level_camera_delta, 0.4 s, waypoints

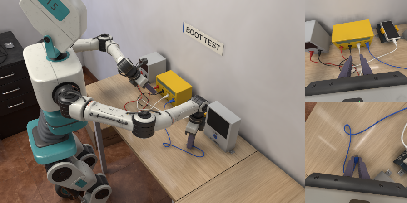R 178 1094 1003, -7 100 0, 41 3 91, 16. L -8 996 1310, 49 81 32, 55 0 -83, 30. Base. Camera 1109, 0 63 77, 100 0 0

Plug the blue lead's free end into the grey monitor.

R500488493502533493484 L500500500500500500500 B500500500
